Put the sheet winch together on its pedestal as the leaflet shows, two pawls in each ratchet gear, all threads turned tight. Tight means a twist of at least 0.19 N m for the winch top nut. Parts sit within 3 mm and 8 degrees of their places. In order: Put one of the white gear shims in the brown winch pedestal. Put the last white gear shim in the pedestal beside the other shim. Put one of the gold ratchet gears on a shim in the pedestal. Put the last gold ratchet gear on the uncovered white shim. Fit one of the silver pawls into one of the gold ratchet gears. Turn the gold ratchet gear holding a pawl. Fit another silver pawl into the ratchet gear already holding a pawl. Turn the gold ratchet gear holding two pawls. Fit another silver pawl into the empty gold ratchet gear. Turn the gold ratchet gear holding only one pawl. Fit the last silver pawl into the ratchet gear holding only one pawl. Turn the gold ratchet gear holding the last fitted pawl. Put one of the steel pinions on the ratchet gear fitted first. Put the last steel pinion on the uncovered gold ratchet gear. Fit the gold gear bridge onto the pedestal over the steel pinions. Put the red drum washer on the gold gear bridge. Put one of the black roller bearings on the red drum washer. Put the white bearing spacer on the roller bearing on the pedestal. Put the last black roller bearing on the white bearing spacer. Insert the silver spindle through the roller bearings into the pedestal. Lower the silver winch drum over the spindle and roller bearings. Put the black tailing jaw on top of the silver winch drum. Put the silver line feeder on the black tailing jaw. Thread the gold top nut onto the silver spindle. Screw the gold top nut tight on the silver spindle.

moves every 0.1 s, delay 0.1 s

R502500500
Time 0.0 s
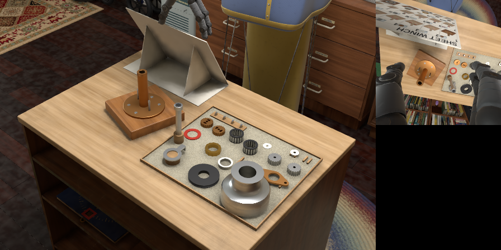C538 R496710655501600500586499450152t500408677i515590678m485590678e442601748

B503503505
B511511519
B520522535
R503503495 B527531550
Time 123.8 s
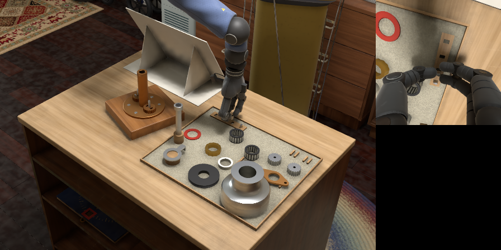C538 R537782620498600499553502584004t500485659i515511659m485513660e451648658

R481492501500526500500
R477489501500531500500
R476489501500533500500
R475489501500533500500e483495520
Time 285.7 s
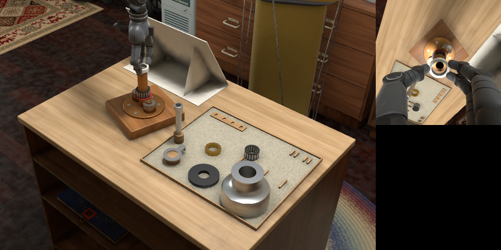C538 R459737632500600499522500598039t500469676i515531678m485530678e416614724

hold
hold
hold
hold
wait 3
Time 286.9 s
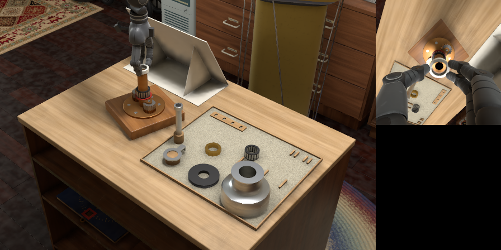C538 R459738632500600500522500598039t500469676i515531678m485530678e416614723

R501503501
R501502500
hold
hold
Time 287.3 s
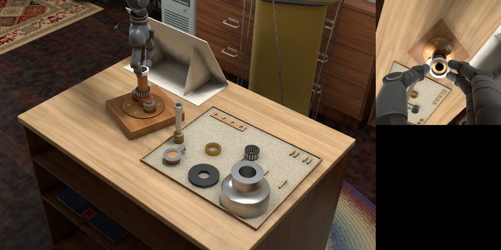C538 R459740632500600500522500598039t500469676i515531678m485530678e416615723

R502500500
R503501501
hold
R502500502
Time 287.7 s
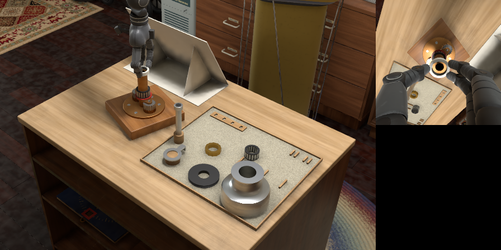C538 R459740633500600500522500598039t500469676i515531678m485530678e416615723

R501500502
R500501502
R500501501
R500500500
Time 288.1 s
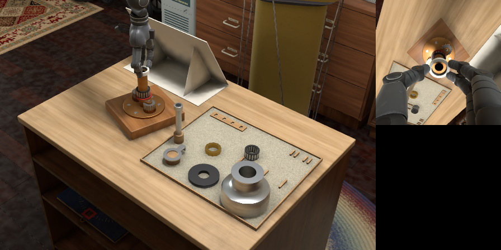C538 R459740633500600500522500598039t500469676i515531678m485530678e416615723

R501500499e499505501
Re498509502
R502501501
Re498507503
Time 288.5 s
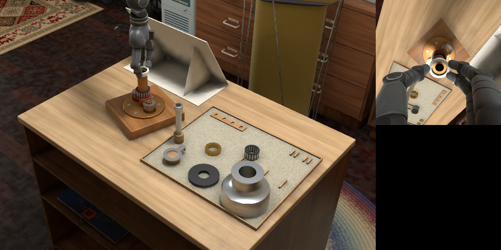C538 R459740632500600500522500598039t500469676i515531678m485530678e415617723

hold
hold
hold
R501507501
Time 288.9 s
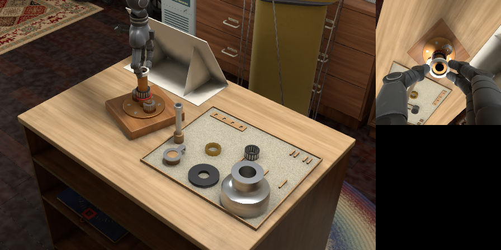C538 R459740632500600500522500598039t500469676i515531678m485530678e415618723

R501516501
R501528501
R502534501
R502530501
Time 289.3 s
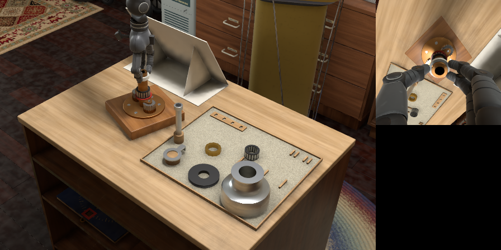C538 R459749632500600500522500598039t500469676i515531678m485530678e415622720

R501521501e498516500
R501511501e498513503
R501505502e498508504
hold
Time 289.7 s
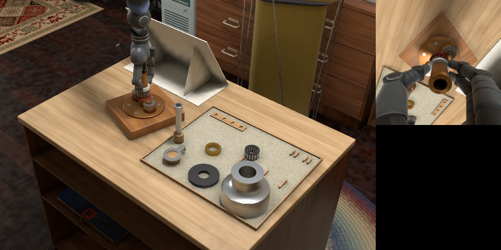C538 R459757632500600500522500598039t500469676i515531678m485530678e415627720

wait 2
R502501500t500507498i500492498m500495499
Rt500502500i500497500m500498500
R501501501t500499500i500501500m500501500
Rt500498500i500502500m500502500
